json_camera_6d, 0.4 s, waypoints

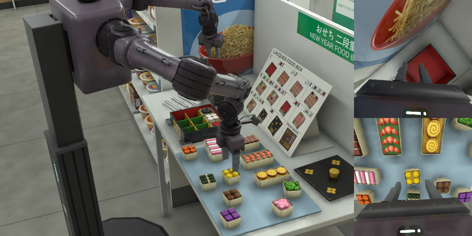R 180 147 1508, 6 86 50, 36 45 -82, 64. L 175 -294 2113, 20 67 72, 89 18 -42, 30. Base. Camera 980, -6 -87 -50
{"right": {"position": [0.180, 0.147, 1.508], "rotation": [0.933, -0.225, 0.282, 0.356, 0.453, -0.817], "gripper": 0.064}, "left": {"position": [0.175, -0.294, 2.113], "rotation": [0.408, -0.724, 0.556, 0.891, 0.182, -0.416], "gripper": 0.030}, "base": [0.000, 0.000, 0.000]}

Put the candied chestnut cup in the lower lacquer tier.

{"right": {"position": [0.180, 0.146, 1.510], "rotation": [0.933, -0.225, 0.282, 0.356, 0.453, -0.817], "gripper": 0.064}, "left": {"position": [0.175, -0.294, 2.113], "rotation": [0.408, -0.724, 0.557, 0.891, 0.182, -0.417], "gripper": 0.030}, "base": [0.000, 0.000, 0.000]}
